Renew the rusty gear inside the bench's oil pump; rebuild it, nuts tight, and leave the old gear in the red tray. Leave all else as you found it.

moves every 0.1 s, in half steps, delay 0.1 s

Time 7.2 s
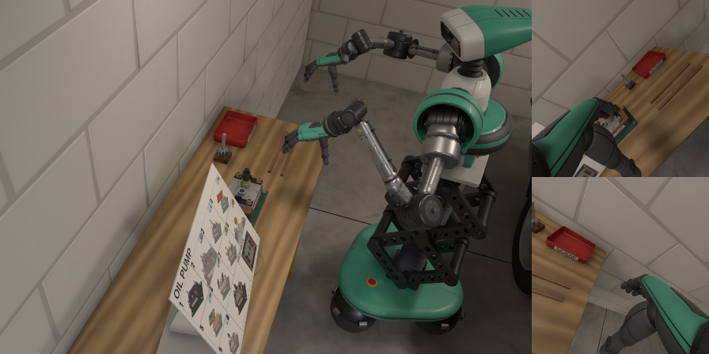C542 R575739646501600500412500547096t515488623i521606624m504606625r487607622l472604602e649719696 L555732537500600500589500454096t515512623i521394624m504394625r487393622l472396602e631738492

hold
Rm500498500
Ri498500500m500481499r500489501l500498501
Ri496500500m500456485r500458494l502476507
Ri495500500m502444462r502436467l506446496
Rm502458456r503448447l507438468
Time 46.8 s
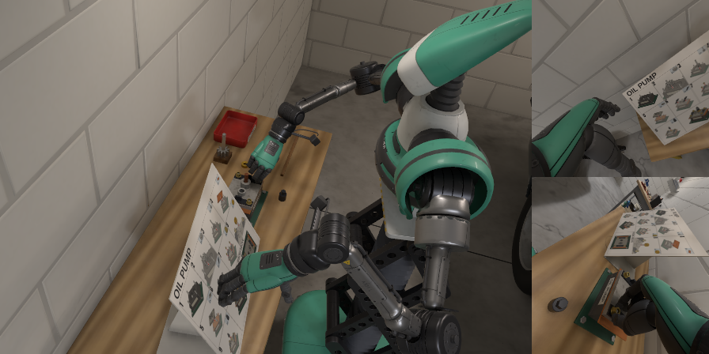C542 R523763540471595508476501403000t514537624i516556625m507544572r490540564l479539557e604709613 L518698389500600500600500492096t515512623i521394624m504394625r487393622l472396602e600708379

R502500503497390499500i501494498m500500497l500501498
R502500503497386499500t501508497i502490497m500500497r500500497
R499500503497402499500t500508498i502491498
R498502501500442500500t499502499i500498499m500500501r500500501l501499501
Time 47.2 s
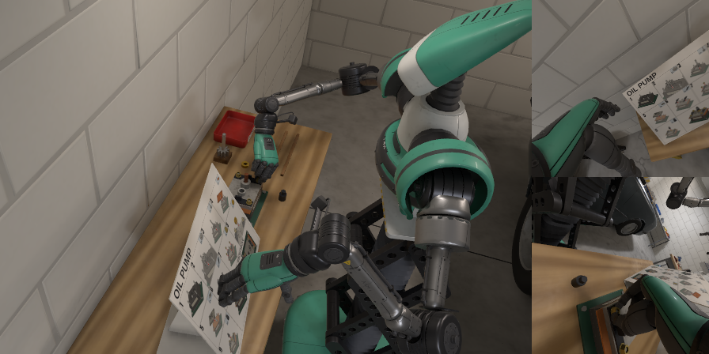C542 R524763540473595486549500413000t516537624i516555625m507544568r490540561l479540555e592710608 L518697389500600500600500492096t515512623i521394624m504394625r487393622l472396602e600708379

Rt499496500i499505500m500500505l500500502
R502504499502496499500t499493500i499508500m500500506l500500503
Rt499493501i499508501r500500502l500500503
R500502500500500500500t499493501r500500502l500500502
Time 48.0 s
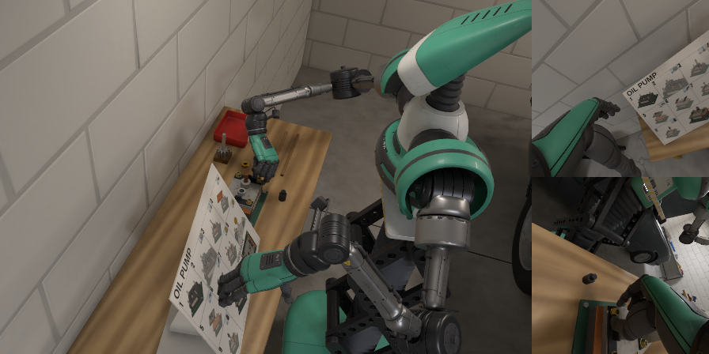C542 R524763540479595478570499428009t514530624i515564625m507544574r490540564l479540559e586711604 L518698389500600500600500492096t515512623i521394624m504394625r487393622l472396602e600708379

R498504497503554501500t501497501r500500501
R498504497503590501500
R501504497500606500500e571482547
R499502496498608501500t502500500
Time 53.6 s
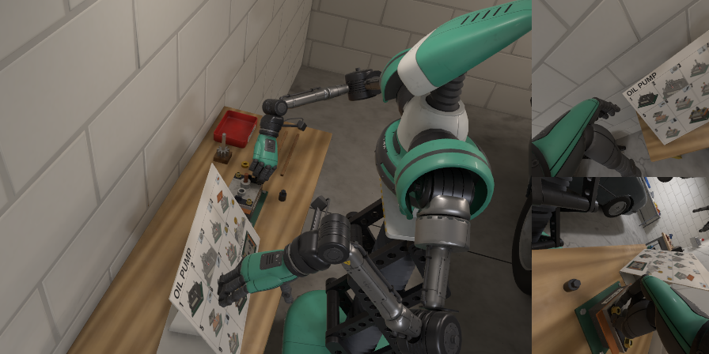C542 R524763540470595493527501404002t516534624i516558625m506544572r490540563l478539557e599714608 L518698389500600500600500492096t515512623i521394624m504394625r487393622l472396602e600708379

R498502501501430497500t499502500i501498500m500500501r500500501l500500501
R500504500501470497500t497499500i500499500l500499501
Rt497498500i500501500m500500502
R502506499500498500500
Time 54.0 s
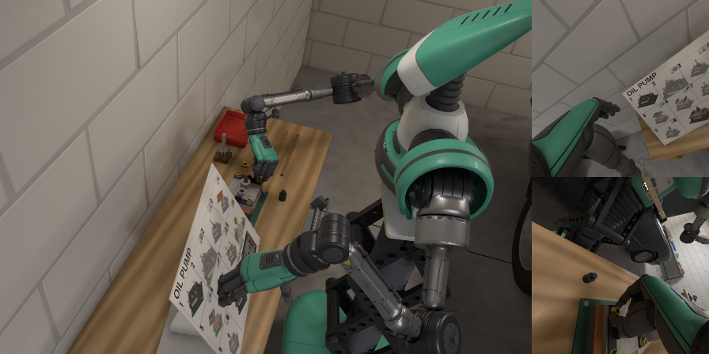C542 R524762540478595479570500429003t518534624i516560626m506544571r490540563l479539557e587714602 L518698389500600500600500492096t515512623i521394624m504394625r487393622l472396602e600708379

Rt498498500i500500499
hold
Rt498498500
hold
R499504498502508499500t497498500
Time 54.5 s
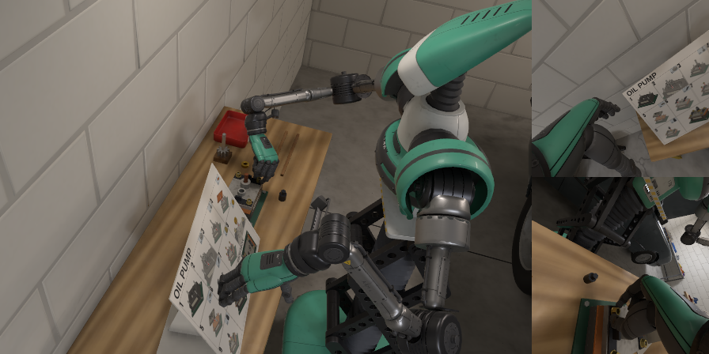C542 R524763540478595479571500429005t517533623i516561625m506544572r490540563l479539557e587714602 L518698389500600500600500492096t515512623i521394624m504394625r487393622l472396602e600708379

R498506494501548497500
R499506491501592497500t497498500
R500506493500614500500t497498501
R501504494500618500500
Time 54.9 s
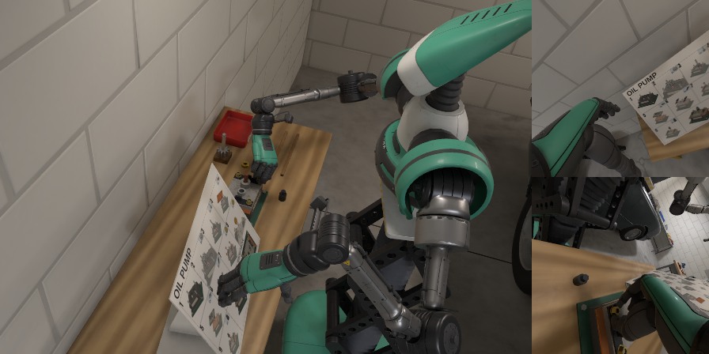C542 R523763539472596490537501407006t514531623i516560625m506544572r490540563l479539557e594715605 L518698389500600500600500492096t515512623i521394624m504394625r487393622l472396602e600708379

R499500496498616501500e574518511
R499498496498612501500i499502501m500500502r500500503l500500503
R498498497498582504500t501505500i499503501
hold
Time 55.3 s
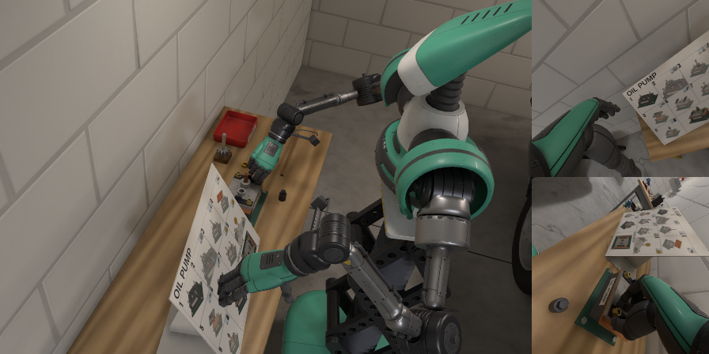C542 R524763539473595513461502408008t513530624i515561625m506544573r490540565l479539559e607717608 L518698389500600500600500492096t515512623i521394624m504394625r487393622l472396602e600708379

Rt501501500i500499500
R498498501500500500500t502508497i501491497m500500499r500500499l501500499
R500500500500470500500t503516495i503484495m500500497r500500497l501500497e490490507
R503502501500428500500t503519493i503482493
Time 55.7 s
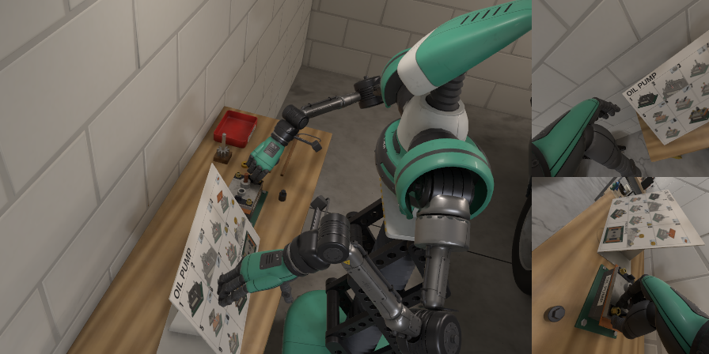C542 R523763539473595515455501411003t514533624i516558624m506544573r490540565l479539559e609719608 L518698389500600500600500492096t515512623i521394624m504394625r487393622l472396602e600708379

R502502503500398500500i502486495m500500497r500500497l501500497
R502502503499390498500t502519493m500500497r500500497l501500497
R502504503501388497500m500500497
R504504502501388497500t502514495i502487494m500500497r500500497l500500498
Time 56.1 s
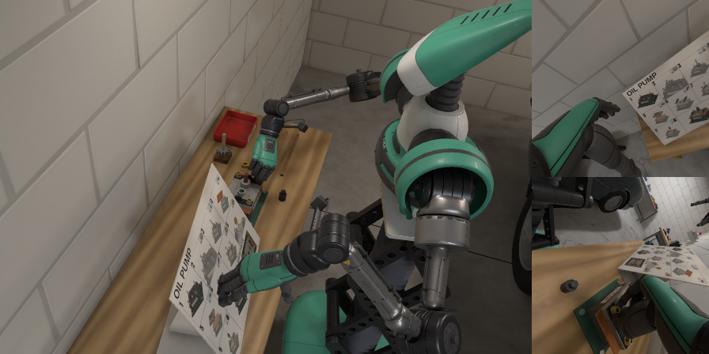C542 R523763539470595494521501402000t515539622i516555624m507544569r490540561l480539555e601715609 L518698389500600500600500492096t515512623i521394624m504394625r487393622l472396602e600708379

R506504501501416497500t502508497i501491496m500500499r500500499
R506502501501458497500t502499501i500501500m500500503r500500502l500500502
Rt502491503i499510503m500500506r500500505l500500504
Rt502489503i498513503r500500506l499500505
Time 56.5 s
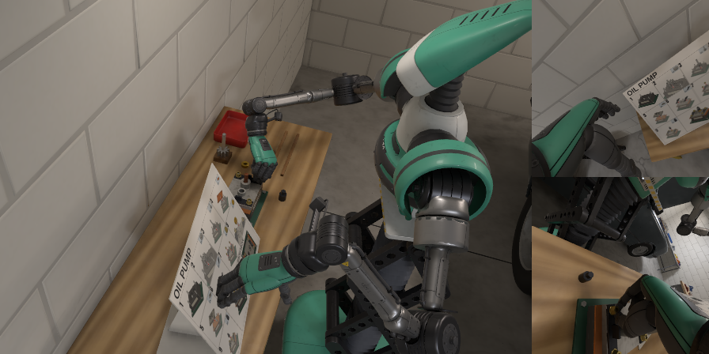C542 R523763538477595481564500423000t513540622i517552622m507544569r490540561l480539555e589715602 L517698388500600500600500492096t515512623i521394624m504394625r487393622l472396602e600708379

R505504504502530499500t503489503i498512503m500500504
R500506500502572499500t503491502i499505501
R500506500502602499500t504493501i500501500
R502504499500610500500t505494501
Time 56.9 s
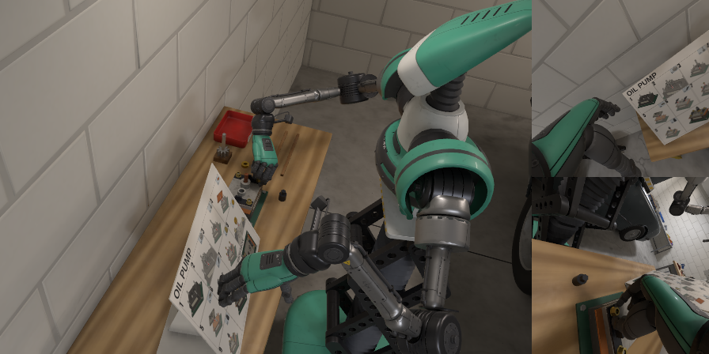C542 R523763539472595489538501407008t512531624i515565626m507544574r490540566l478539559e594715605 L518698389500600500600500492096t515512623i521394624m504394625r487393622l472396602e600708379

R503502501500610500500e567502523
R501500497498608501500t504498501i500499500
R498498497498578501500t499507500i500496500
R498498497499538503500
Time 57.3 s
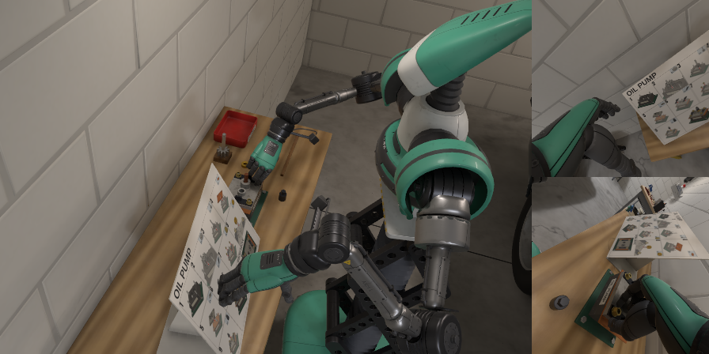C542 R524763539472595511466501406012t517526625i515564625m507544575r490540566l478539559e606716609 L518698389500600500600500492096t515512623i521394624m504394625r487393622l472396602e600708379

Rt498508499i500495500
R500500500500500500500t499505498i500498499
R501502502500468500500t500510497i501493498m500500498r500500498l501500498
R502502503500428500500t501511496i501493497m500500497r500500497
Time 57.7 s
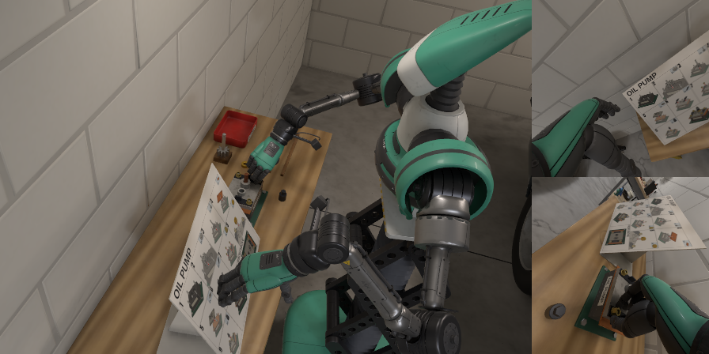C542 R523763539473595513459501409005t515531625i516559625m507544575r490540566l478539559e608717609 L518698389500600500600500492096t515512623i521394624m504394625r487393622l472396602e600708379

R501502504500400500500t501512496i501491497l501500497e456484498
R499502503499390498500t502512497i502490497m500500497r500500497
R501502502499386498500i502488496m500500497r500500497l500500498
R501502502499386498500t501509498i502490497l500500498
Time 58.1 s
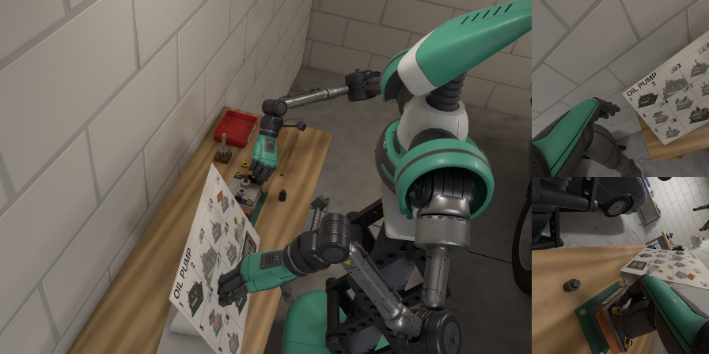C542 R523763539471595493527501404002t516534624i516558625m507544571r490540563l479539556e600714608 L518698389500600500600500492096t515512623i521394624m504394625r487393622l472396602e600708379

R501506502499416498500t499503499i500497499m500499500r500500501l500500499
R500506500499460498500t498497500i499503501m500500502l500500501
R502506499501488497500t498495500i499506501r500500502
R502506499502498499500i499506501
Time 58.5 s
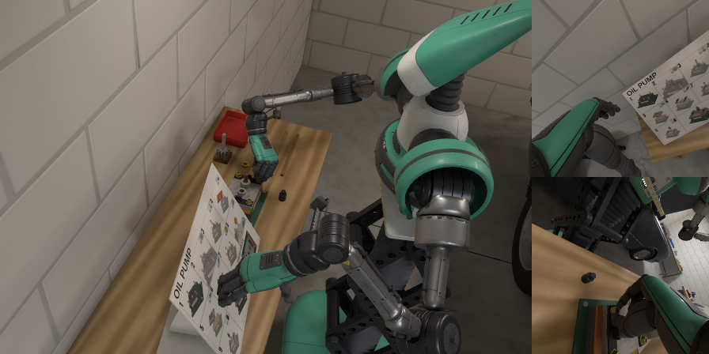C542 R524763539478595479568500426000t516536623i516556624m507544571r490540563l479539556e588715602 L518698389500600500600500492096t515512623i521394624m504394625r487393622l472396602e600708379

R501508497502532499500
R501508497502576499500
R501506497502604499500i500501500
R502504499500612500500t502498501
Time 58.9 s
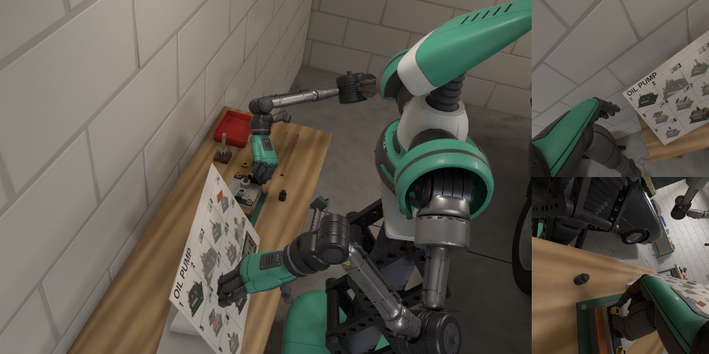C542 R523763539473596489541501409004t512534623i515561625m507544571r490540563l479539556e593715604 L518698389500600500600500492096t515512623i521394624m504394625r487393622l472396602e600708379

R501502497498612501500t504497502
R502502496498608501500t505495502i500501500m499499503r500500502l500500502e562522503
R499498496499580503500t501497501i500497501r500500503l500500503
R499498498499542503500t500499500
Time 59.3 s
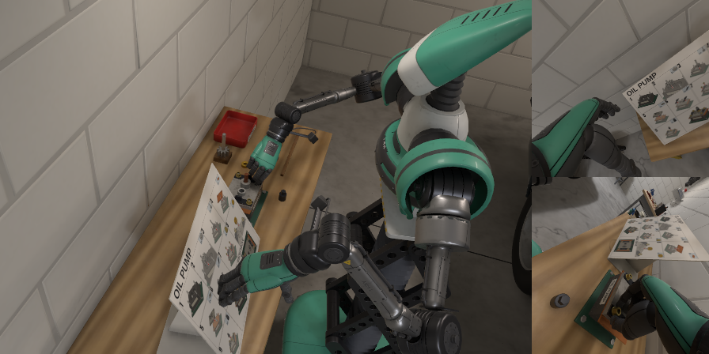C542 R523763539472595510469501405007t516530624i516561625m506543573r490540564l479539557e606715610 L518698389500600500600500492096t515512623i521394624m504394625r487393622l472396602e600708379

Rt499501500i500498500
R500500500498500501500t500509499i501495498m500500499r500500499
R501500502500472500500t501515497i502489496m500500497r500500497l500500498e492492503
R502502503502432499500t502519494i503485494
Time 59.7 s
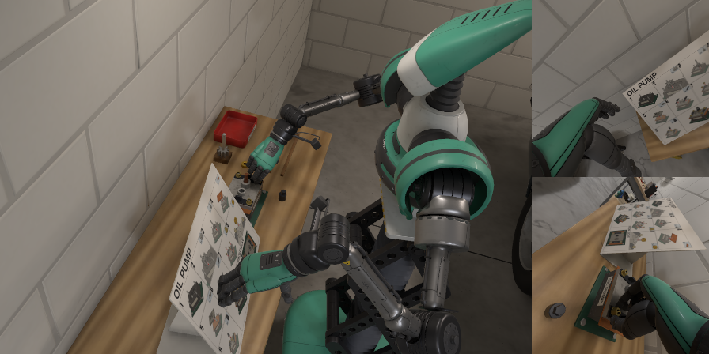C542 R523763539472595512461500408002t515533624i516557625m506543574r490540566l479539559e609718608 L518698389500600500600500492096t515512623i521394624m504394625r487393622l472396602e600708379

R501504504502402499500t501513496i501490496m500500497r500500497l501500497
R499504503499390498500t501514495i502489495m501500497r500500497l501501497
R499504503499386498500t500515494i502487494m501500497r500500497
R501506502499386498500l500500498
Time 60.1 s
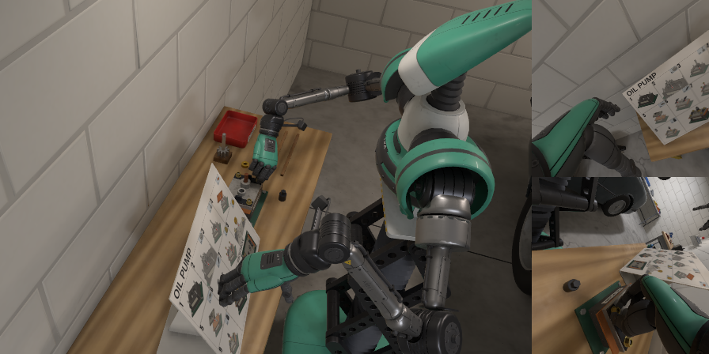C542 R524763540471595494526502403000t518537624i516556624m506543570r490540562l479540556e600715608 L518697389500600500600500492096t515512623i521394624m504394625r487393622l472396602e600708380

R500506500498412497500t498512495i502488495m500500499
R501506497498454497500t497503499i501496499m499500502r500500502l500500502
Rt496495501i500504501m499499504r500501504l500499503
R502508496500496500500t496493502i499506501m500499504r500500504
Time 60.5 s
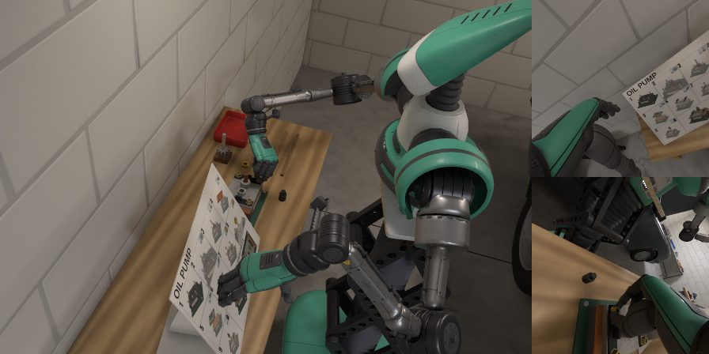C542 R524762540478595480569500427000t519536623i516558625m506543570r491540561l479539556e588715601 L518698389500600500600500492096t515512623i521394624m504394625r487393622l472396602e600708380

Rt496493501i499507500m500500502l500499502
Rt496494501i499504500m500501502r500500502l500500502
Rt497494501
hold
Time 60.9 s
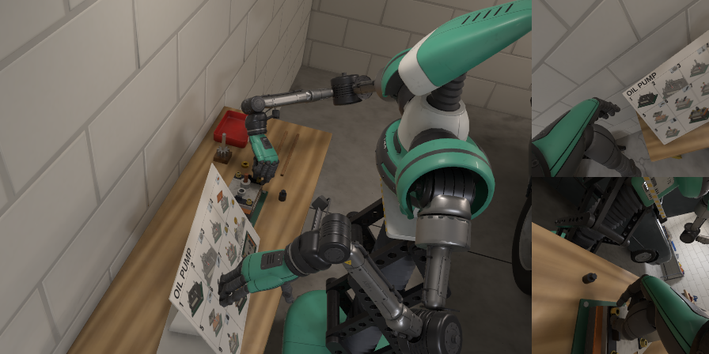C542 R524763539478595479570500428008t515531624i515564625m506543573r491540565l479538559e587715601 L518698389500600500600500492096t515512623i521394624m504394625r487393622l472396602e600708379

Rt499496501
hold
R499508498501528497500
R499508498501572497500
R501508497500604500500
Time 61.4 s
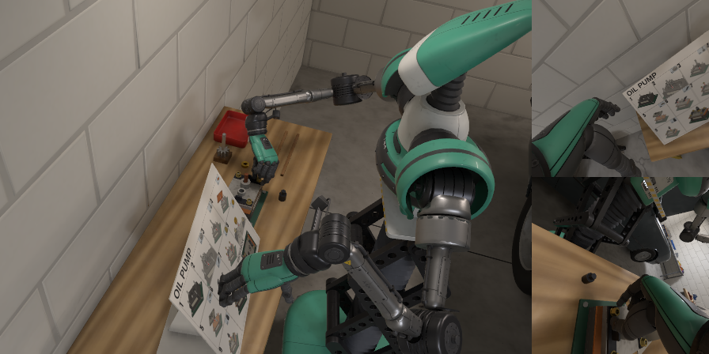C542 R524763539477595481565500424009t514530624i515564625m506544574r491540566l479539559e589715602 L518698389500600500600500492096t515512623i521394624m504394625r487393622l472396602e600708379

R502506499500616500500t502496501
R502504499500616500500t505495501e574502526
R499502496498612501500t505498501e566532495
R497500495497588502500t502507500i501496500
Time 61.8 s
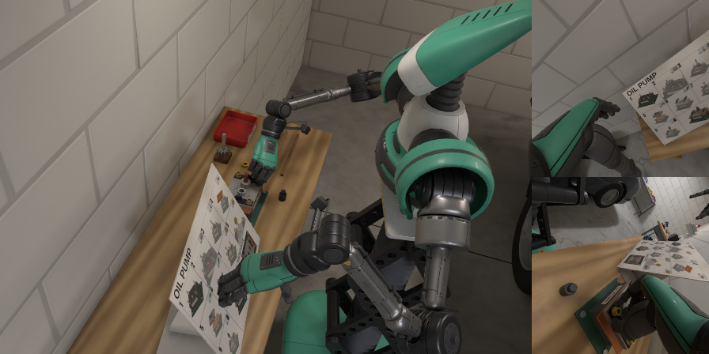C542 R524763539471596503496502400012t513527625i515564625m506544574r491540566l479539559e604715609 L518698389500600500600500492096t515512623i521394624m504394625r487393622l472396602e600708379

R496500498498548501500i500496500
Rt500507499i500496500
R498500501501500502500t500504499i500499500
R501500502501476502500t501510497i501494498m500500499r499500499l500501499
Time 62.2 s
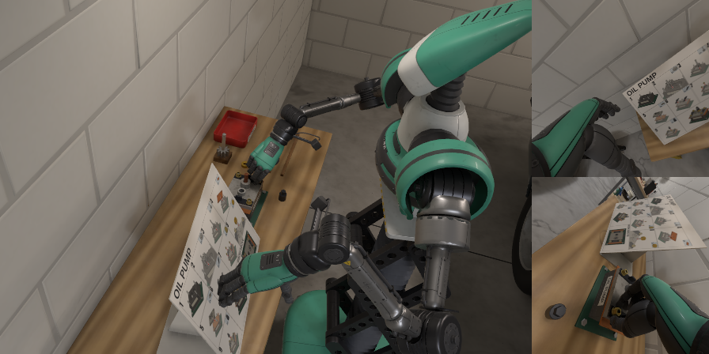C542 R523763539473595514457501410006t515531625i516560625m506544574r491540566l479539559e610720607 L518698389500600500600500492096t515512623i521394624m504394625r487393622l472396602e600708379

R503502501500436500500m500500497r499500498l500501498e474478512
R501502502499404498500t501510497i501493498r500500497
R501502504499390498500i501493498m500500497r500500497l500500498
R501502504499386498500t501511497i501492497m500500497l500500498
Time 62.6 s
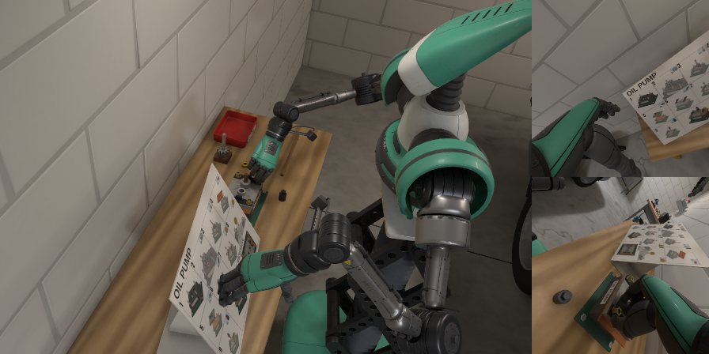C542 R523763539470595503494502400003t515533624i516559625m506544572r490540564l478540558e605716608 L518697389500600500600500492096t515512623i521394624m504394625r487393622l472396602e600708379

R501504502499386498500t500509498i501493498m500500497r500501498l500501498
R501506502499410498500t499502500i500498500m500500499r500501500l500500499
R502508499499450498500t499496501i499503501m500500502r500500501l500500502
Rt499495501i499505501l500500502
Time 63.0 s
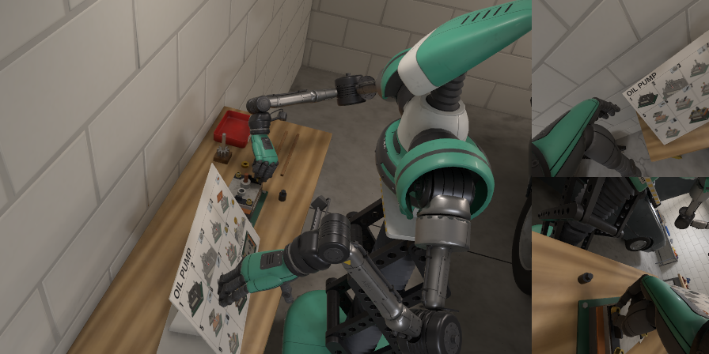C542 R524763540476595481562500422000t516537624i516556624m506544569r490541561l478540555e590716602 L518698389500600500600500492096t515512623i521394624m504394625r487393622l472396602e600708379

R502510499501496497500t499495500i499505500r500499501l500500501
R502510499501522497500t500495500m500500501
R501508497502566499500
R501508497502600499500
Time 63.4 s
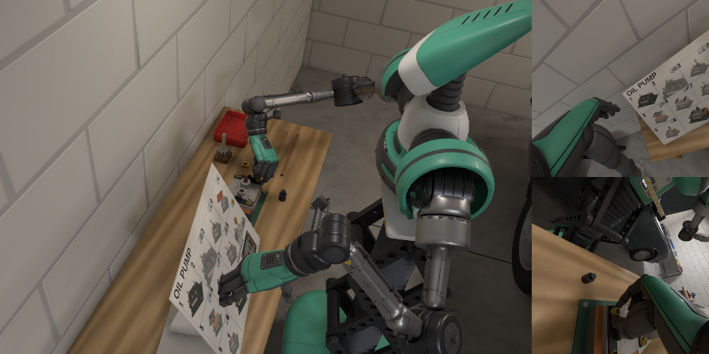C542 R524763539477595480565500424004t514533623i515561625m506544571r490540563l478540557e589716601 L518698389500600500600500492096t515512623i521394624m504394625r487393622l472396602e600708379

R501506497502612499500t503496501
R502504499499614498500t505495502
R502502499498614501500t507495502e561512510
R498498497497588502500t502498501i500498501m500500503r500500503l501499503
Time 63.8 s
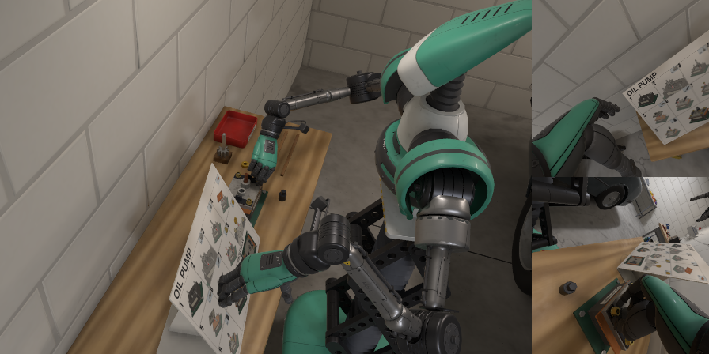C542 R523763539471596502498502400007t514531624i515562625m506544572r490540563l478540557e603716609 L518698389500600500600500492096t515512623i521394624m504394625r487393622l472396602e600708379

R498498497498548501500t499500500
Ri500497501
R500500500501502502500t499505499i500497499
R501500502501476502500t500512498i501491497m500500498r500501498l500500498
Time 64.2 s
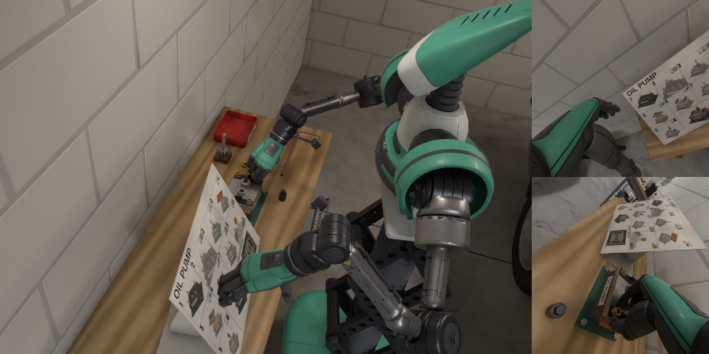C542 R523763539473595513459501409008t516529624i515560626m506544574r490540566l479539560e609719608 L518698389500600500600500492096t515512623i521394624m504394625r487393622l472396602e600708379

R502502503500434500500t501518495i502485494m500500497r500500497
R502502506500404500500i502487495l501500497
R502504503499390498500t503515495i503485494m500500497r500500497l501501497
R502504503499388498500t503515495i503483493m500500497r500500497
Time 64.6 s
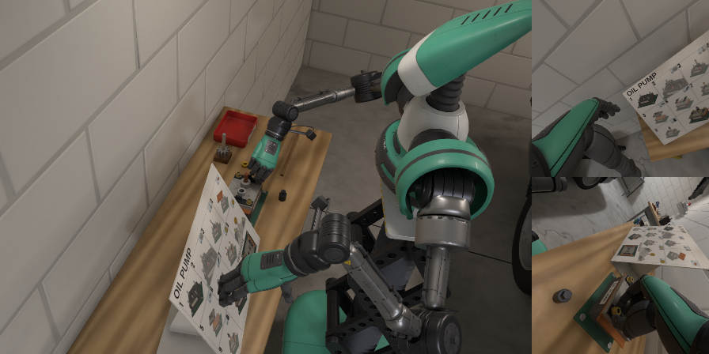C542 R523763539469595503496501400001t514535623i516558625m506544572r490540563l479539558e604715609 L518697389500600500600500492096t515512623i521394624m504394625r487393622l472396602e600708379

R502504503499386498500i503482493m500500497r500500497l500500498
R501506502499408498500t500508498i502492497m500500499r500500499
R503508501499450496500t498497501i500502501m500500502r500500502l500499501
R502506499501484497500t498496501i499505501
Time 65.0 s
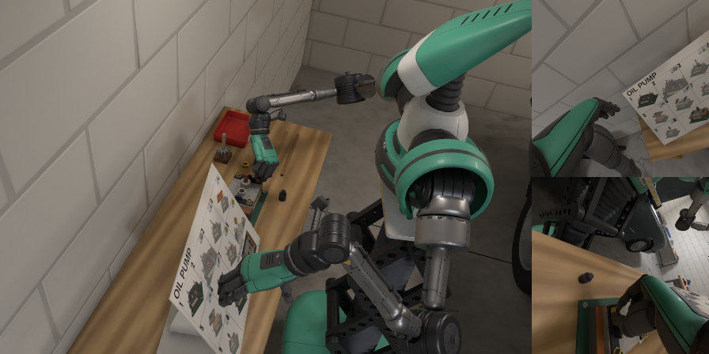C542 R524763540476595481564501423000t517538623i517554624m507544569r490540560l479539555e589715603 L518698389500600500600500492096t515512623i521394624m504394625r487393622l472396602e600708379

Rt498495501i499505501
R502508499502522499500i499505500
R501508497502566499500t499497500
R499508496502598499500t500497500i500505501
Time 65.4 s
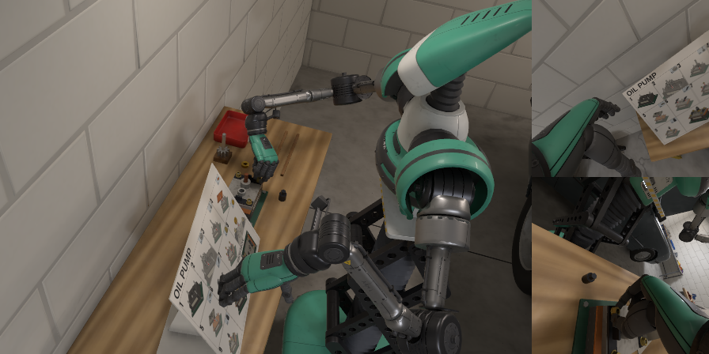C542 R524763539477595480566500425001t515534623i516557624m507544571r490540562l479539556e589715602 L518698389500600500600500492096t515512623i521394624m504394625r487393622l472396602e600708379

R501506497500612500500t501496500i500503501
R501504497500612500500i500501501
R502502496498610501500t504495501e561508513
R499498496497588502500t502502502i500497501m500499503r500500504l500500503
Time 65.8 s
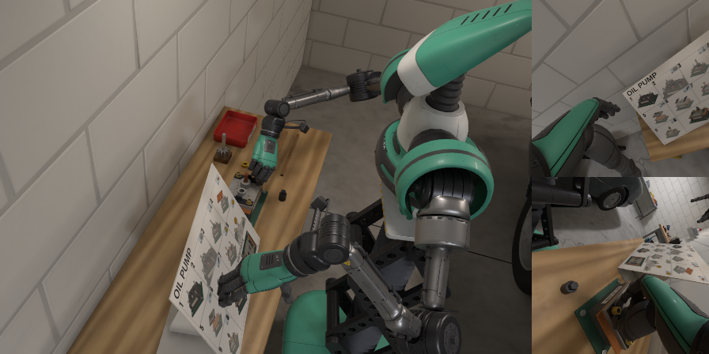C542 R523763540470595502500502400006t514532623i516561625m507544571r490540562l479539556e603714609 L518698389500600500600500492096t515512623i521394624m504394625r487393622l472396602e600708379

R498498497497548502500t501502501i500497500
Rt500504501
Rt500503499i500496499
R500502500500480500500t500509497i501492497m500500498r500501498l500501499
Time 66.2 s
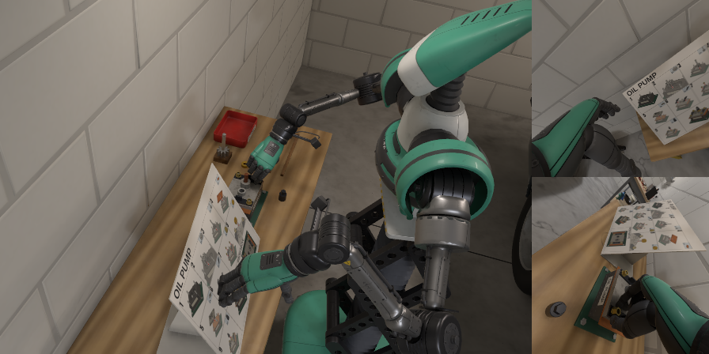C542 R523763539472595512461500408005t515531625i516559626m507543574r490540566l479539559e608717609 L518698389500600500600500492096t515512623i521394624m504394625r487393622l472396602e600708379

R504502502502440499500t501513496i502488496m500500497r500500497l501500497
R502502503502406499500t501514496i502488496m500500497
R501504504500392500500t502514495i502487495m500500497r500500497l501500497
R501506504497388499500t502515495i503484494m500500497r500500497
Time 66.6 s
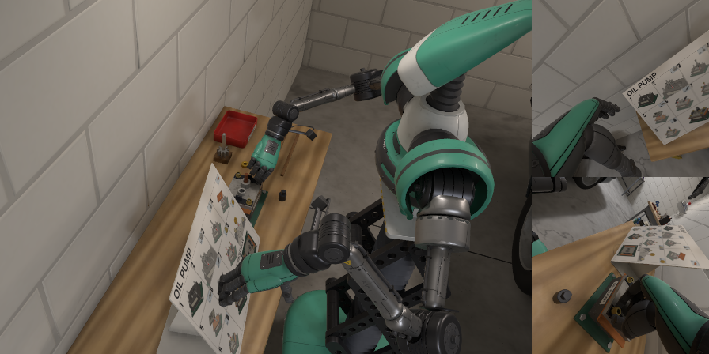C542 R523763539470595503495502400002t515534624i516558625m507543572r490540564l479539557e603714610 L518698389500600500600500492096t515512623i521394624m504394625r487393622l472396602e600708379

R502506506499386498500m500500497l500500498
R501506504501404497500t500508498i501492498m500500499r500500499l500500499
R501508502501446497500t498500500i500499499m500500502r500500501l500500501
R503508501501480497500t498496501i500501500r500500502
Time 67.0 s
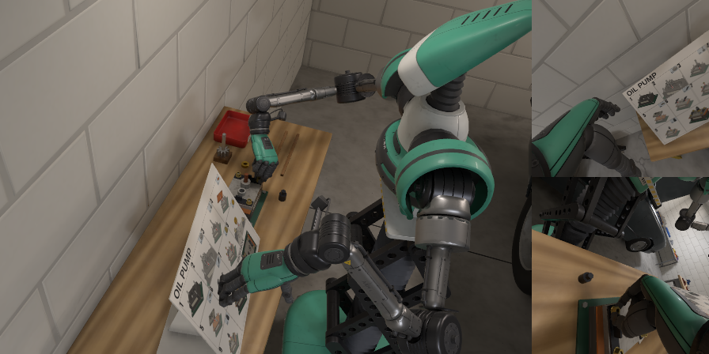C542 R523763540476595481564501423000t518537623i516557625m507543568r490540561l479539555e589714603 L518698389500600500600500492096t515512623i521394624m504394625r487393622l472396602e600708379

Rt497495501i500501500
Rt498495501i500501500
Rt499495501i500502500
hold
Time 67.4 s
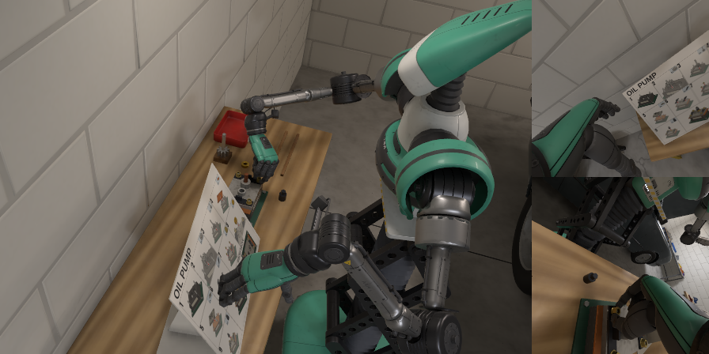C542 R524763540478595479571500429003t515534623i516560626m507543571r491540563l479539556e587714602 L518698389500600500600500492096t515512623i521394624m504394625r487393622l472396602e600708379

Rt501495501i500501499
Rt500494501
R501508497501520497500
R499508496502562499500t500493501
R499508496502596499500
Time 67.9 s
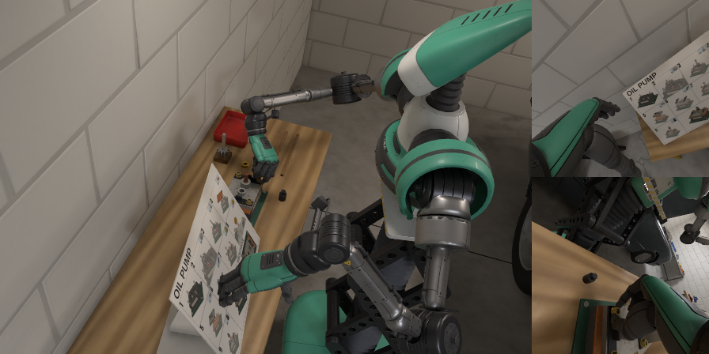C542 R524763539478595480568500426005t515532623i516561624m507543571r491540563l479539556e588714602 L518698389500600500600500492096t515512623i521394624m504394625r487393622l472396602e600708379

R501506497500612500500t501493502
R502504499500614500500
R499502496498612501500t503497502i500501501e566514510
R498498494497594502500t501505500i500499501m499500503r500500503l500500504e553534487
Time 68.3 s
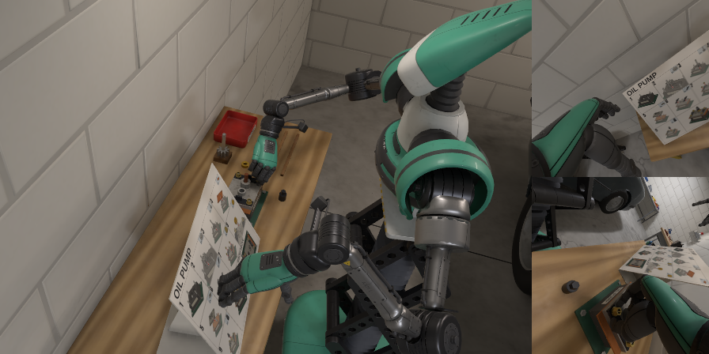C542 R523763539470595501503502400011t515526624i516561624m507543571r491540563l479539556e602714610 L518698389500600500600500492096t515512623i521394624m504394625r487393622l472396602e600708379

R498498497497554502500t500508500i499504501
Rt499508499
Rt500503499i500498500m500500501
R500500500500484500500t500508497i501491498m500500499r500500499l500500499
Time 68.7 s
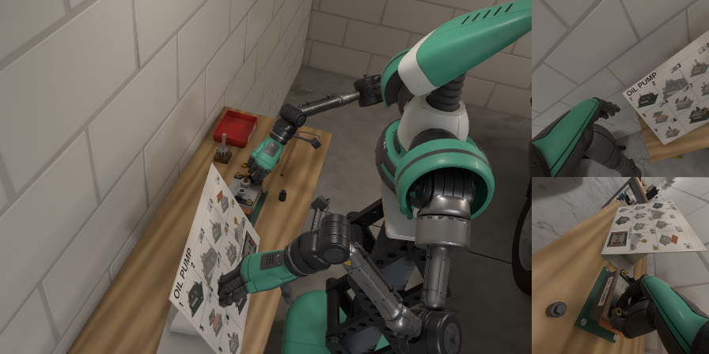C542 R523763539472595512461500408008t515530625i515563625m506543574r491540566l479539560e609718608 L518698389500600500600500492096t515512623i521394624m504394625r487393622l472396602e600708379

R501502502500444500500t501510497i502488497m500500497r500500497l500500497
R501502502500408500500t501511497i502490497e457486500
R502502503500392500500t501512497m500500497r500500497l500500497
R502502503500388500500i502489496m500500497r500500497l500500498
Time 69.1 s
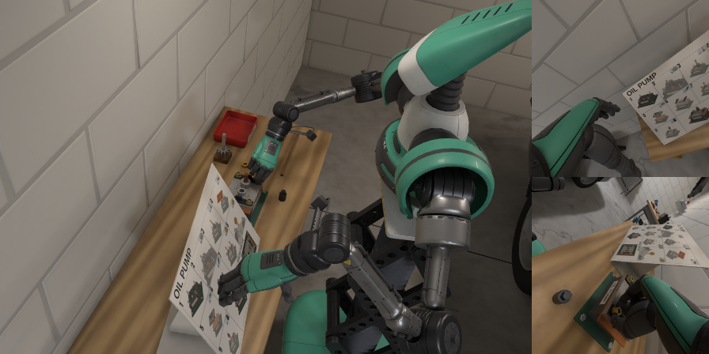C542 R523763539470595503494501400003t515533624i516559625m506544572r491540563l479539557e604715609 L518697389500600500600500492096t515512623i521394624m504394625r487393622l472396602e600708379

R501504504499386498500t501512496m500500497l500500498
R499506503499402498500t500507498i501495498m500500499r500500499
R500508500501442497500t498501500i501499500m500500501r500500501l500500501
R502510499501478497500t497498500i500501500m500500502r500500502
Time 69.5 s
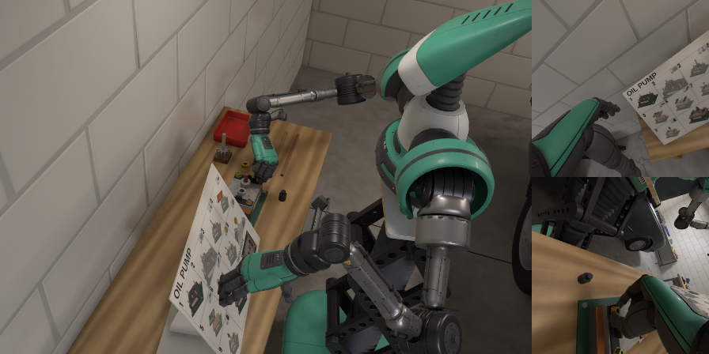C542 R524763540476595481563500423003t518533624i516558625m506544569r491540561l479539555e590715602 L518698389500600500600500492096t515512623i521394624m504394625r487393622l472396602e600708379

R502510496t497497500i500501500
R499510496499516498500t497497501i500501500
R498510494502556499500t498497501i500501500
R498510494502594499500t497498501
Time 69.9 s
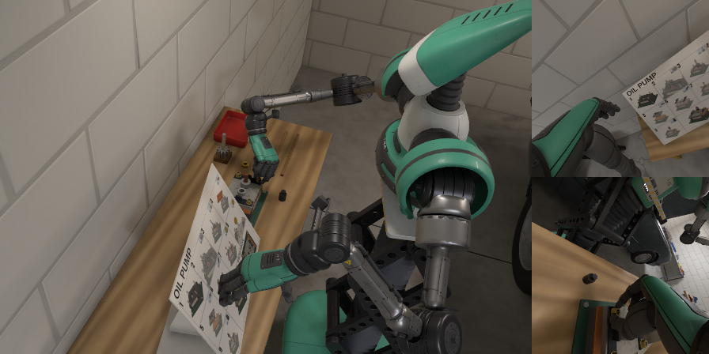C542 R524763539478595479568500427005t518532624i516560625m506544571r491540562l479539556e588715601 L518697389500600500600500492096t515512623i521394624m504394625r487393622l472396602e600708379

R499508496500610500500t497497500
R501506497498612501500
R499500496498610501500
R498498497498596501500t501504501i499502501m500500504r499500504l500500503
